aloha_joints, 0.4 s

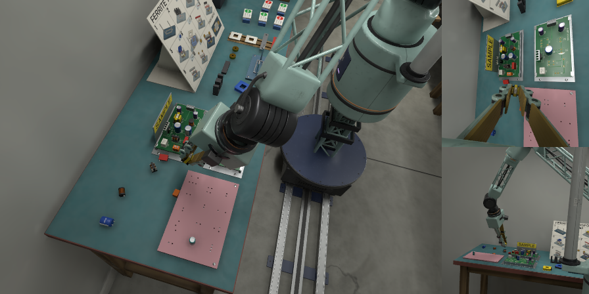R joints -63 49 97 -48 41 21, 559 666 108, 45 -18 -87, -87 11 -48, 21. Torso joints 158. Base. Camera 418 1045 772, 9 -54 -84, -96 -28 7
[-1.093, 0.861, 1.701, -0.839, 0.709, 0.359, 0.12, 0.158, 0.000, 0.000, 0.000]

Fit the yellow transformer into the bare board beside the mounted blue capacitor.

[-1.032, 0.826, 1.703, -0.603, 0.667, 0.394, 0.00, 0.158, 0.000, 0.000, 0.000]
